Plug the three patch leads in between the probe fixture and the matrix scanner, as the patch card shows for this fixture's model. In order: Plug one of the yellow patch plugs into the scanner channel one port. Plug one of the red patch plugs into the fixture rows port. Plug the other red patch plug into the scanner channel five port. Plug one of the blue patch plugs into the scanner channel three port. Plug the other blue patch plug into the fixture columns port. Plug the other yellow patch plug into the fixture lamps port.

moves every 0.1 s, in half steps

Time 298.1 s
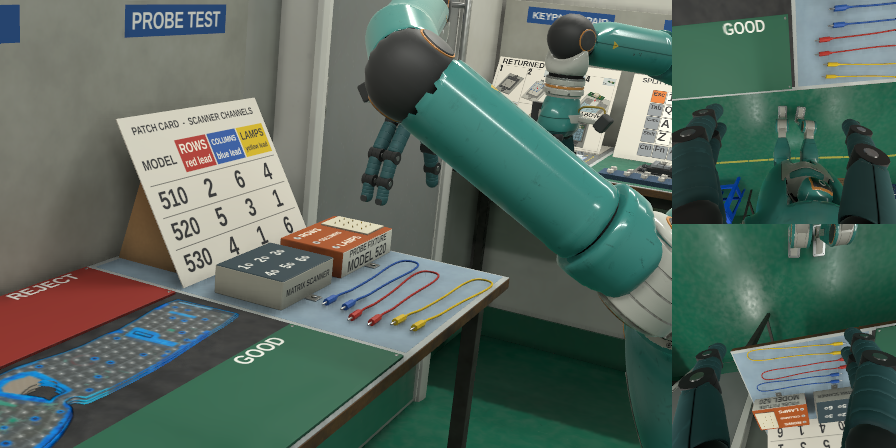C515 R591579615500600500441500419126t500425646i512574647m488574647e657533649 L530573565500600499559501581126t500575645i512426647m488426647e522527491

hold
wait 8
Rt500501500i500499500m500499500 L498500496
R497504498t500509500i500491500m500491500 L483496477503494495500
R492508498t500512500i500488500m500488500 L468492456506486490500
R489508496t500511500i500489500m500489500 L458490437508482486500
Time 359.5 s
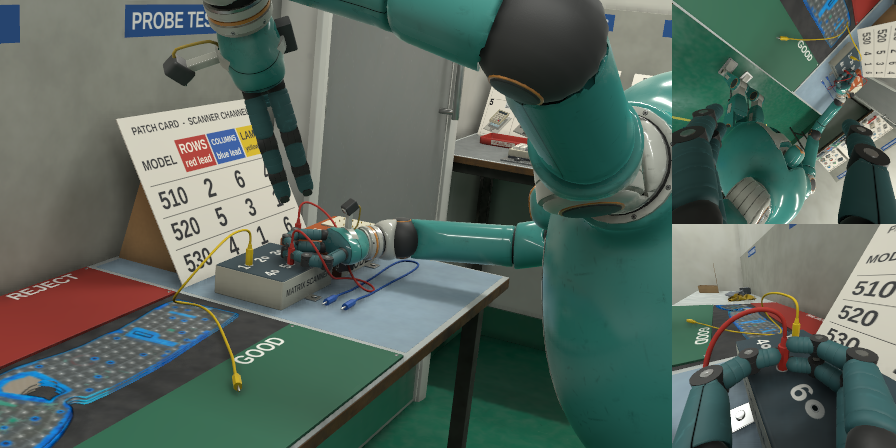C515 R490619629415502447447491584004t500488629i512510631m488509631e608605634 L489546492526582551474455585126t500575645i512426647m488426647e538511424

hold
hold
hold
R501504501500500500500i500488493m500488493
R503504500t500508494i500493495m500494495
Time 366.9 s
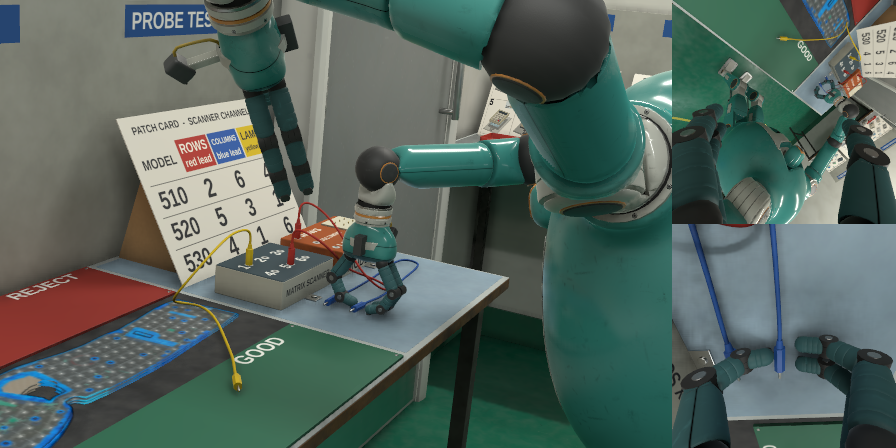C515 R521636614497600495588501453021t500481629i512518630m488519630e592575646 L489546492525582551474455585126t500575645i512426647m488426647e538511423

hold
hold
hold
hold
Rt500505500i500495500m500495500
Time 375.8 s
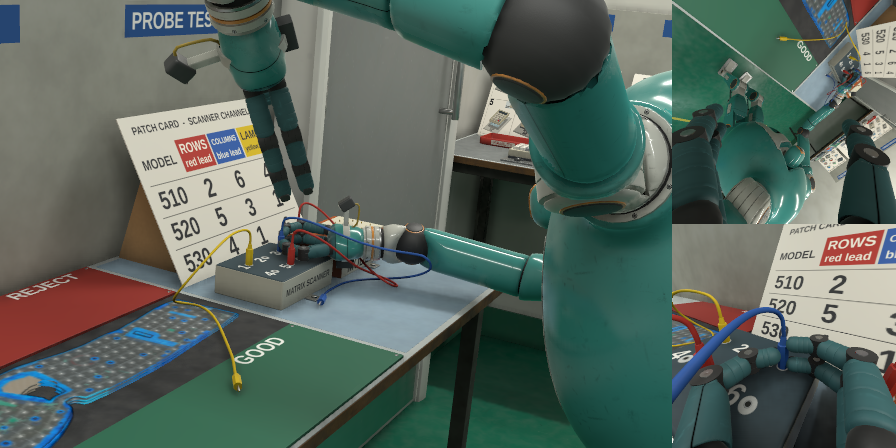C515 R485619647400504496495492600005t500488630i512510631m488509631e611617616 L490546492525582551474455585126t500575645i512426647m488426647e538511423

Rt500499500i500501500m500501500
R500502497t500498500i500502500m500502500
Rt500497500i500504500m500504500
R499502499t500495500i500504500m500506500
Rt500494500i500507500m500508500
Rt500496500i500505500m500508500
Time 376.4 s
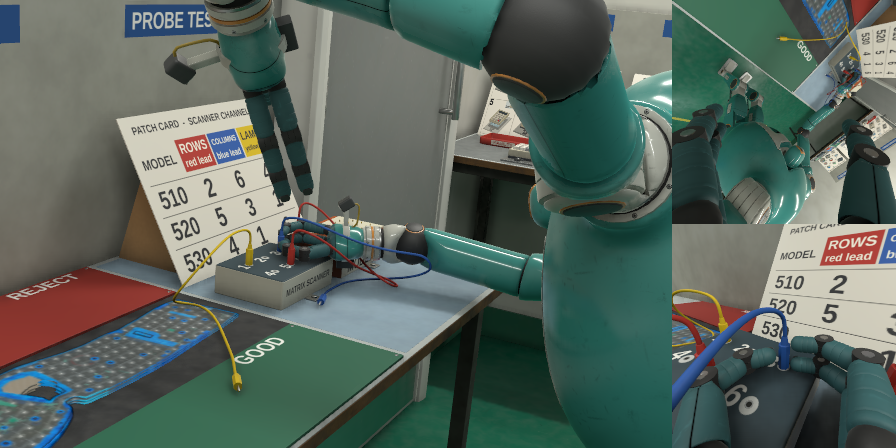C515 R485619646400504496495492600016t500482630i512516631m488515631e611617616 L489546492525582551474455585126t500575645i512426647m488426647e538511423

Ri500503500m500506500
Rm500504500
R503502500
R511500499m500499500
R521498500m500498500
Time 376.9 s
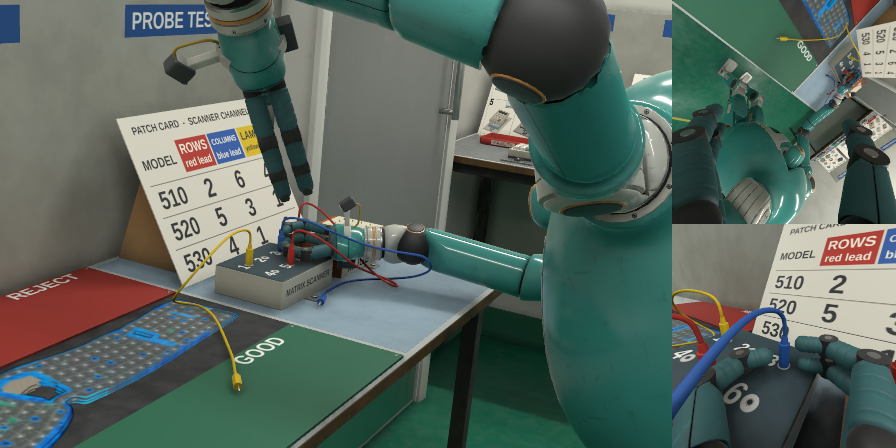C515 R486619646400504496495492600023t500480630i512519631m488521631e612617616 L489546492525582551474455585126t500575645i512426647m488426647e538511423

R530496502m500497500
R536490505i500499499
R540480512
R544464520
R551440527
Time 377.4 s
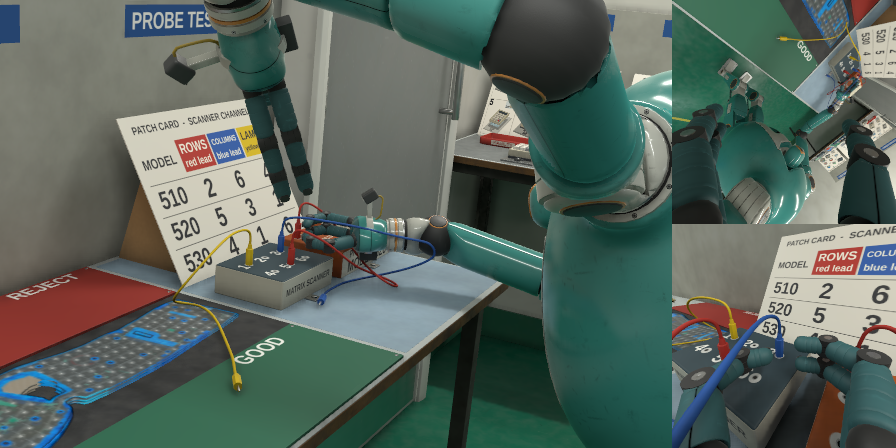C515 R496614649400504496496492600021t500480630i512518630m488518631e622619619 L489546492525582551474455585126t500575645i512426647m488426647e538511423

R554420527
R551404521500500500500
R545402516
R535418512
R525438511500500500500
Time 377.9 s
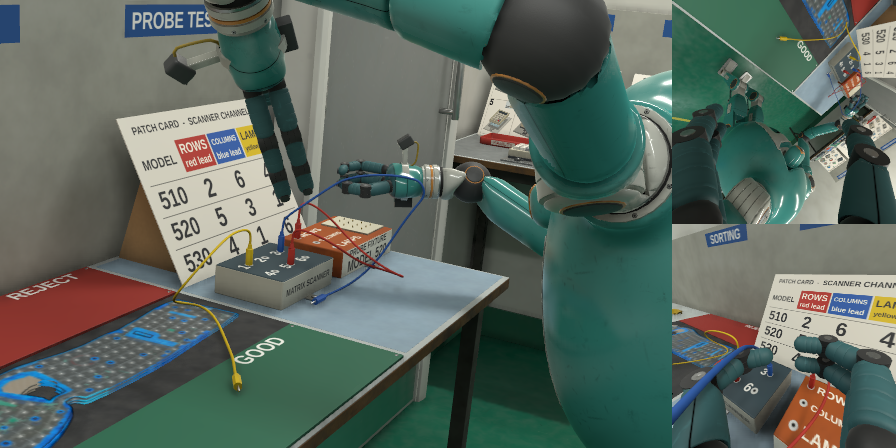C515 R509590655400504496496492600021t500480630i512518630m488518631e631616628 L489546492525582551474455585126t500575645i512426647m488426647e538511423

R512468505t500501500
hold
hold
hold
R501502499501498499500
